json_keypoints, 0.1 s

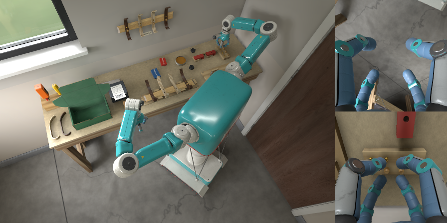R 292 -597 112, 0 0 -100, 29 -96 0, 24, tips 0 -18 123, 19 0 123, 0 19 123, -19 0 123. L 295 330 205, 0 0 -100, -42 -91 0, 56, tips 0 34 123, 35 0 123, 0 -35 123, -34 0 123. Base. Camera -170 663 1363, 29 -38 -88, -78 -62 1
{"right": {"points": [292.2, -597.4, 232.3, 285.9, -576.4, 112.3, 298.6, -618.1, 112.2], "thumb": [0.0, -18.2, 123.5], "index": [18.6, 0.0, 123.4], "middle": [0.0, 18.7, 123.3], "ring": [-18.5, 0.0, 123.0]}, "left": {"points": [295.3, 329.7, 325.2, 278.9, 295.5, 205.2, 310.9, 364.2, 205.2], "thumb": [0.0, 34.4, 123.0], "index": [34.5, 0.0, 122.7], "middle": [0.0, -34.8, 123.3], "ring": [-34.3, 0.0, 122.7]}, "base": [0.0, 0.0, 0.000]}

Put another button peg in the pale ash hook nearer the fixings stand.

{"right": {"points": [289.2, -642.9, 221.8, 282.9, -622.4, 101.7, 295.7, -664.1, 101.8], "thumb": [0.0, -17.4, 122.7], "index": [18.7, 0.0, 123.4], "middle": [0.0, 18.8, 123.3], "ring": [-18.5, 0.0, 122.8]}, "left": {"points": [295.6, 329.7, 325.1, 279.2, 295.6, 205.1, 311.1, 364.1, 205.1], "thumb": [0.0, 34.5, 123.0], "index": [35.2, 0.0, 122.4], "middle": [0.0, -34.7, 123.4], "ring": [-34.0, 0.0, 122.7]}, "base": [-0.2, 0.0, 0.000]}
